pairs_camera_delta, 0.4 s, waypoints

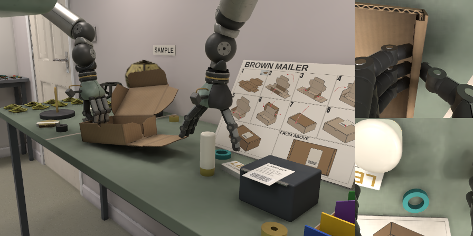R 87 51 837, -8 96 28, -81 -22 54, 126, tips 0 -76 145, 23 74 146, 0 74 147, -23 74 146. L -278 18 1091, 15 98 12, -78 4 63, 4, tips 0 12 144, 23 -9 146, 0 -9 146, -23 -9 146. Base. Camera 322, 0 -97 -23

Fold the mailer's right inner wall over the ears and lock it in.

R: position x=+0 y=+7 z=+2 rotation rx=+0.2 ry=+0.1 rz=+0.0 thumb thumb_x=+0 thumb_y=+0 thumb_z=+0 index index_x=+0 index_y=+1 index_z=+0 middle middle_x=+0 middle_y=+0 middle_z=+0 ring ring_x=+0 ring_y=+0 ring_z=+0 | L: position x=-7 y=+2 z=+7 rotation rx=-4.3 ry=+1.3 rz=-5.0 grip=-4 thumb thumb_x=+0 thumb_y=-23 thumb_z=-12 index index_x=+0 index_y=+13 index_z=-6 middle middle_x=+0 middle_y=+13 middle_z=-6 ring ring_x=+0 ring_y=+13 ring_z=-6 | base forward=+0 left=+0 turn_left=+0.0
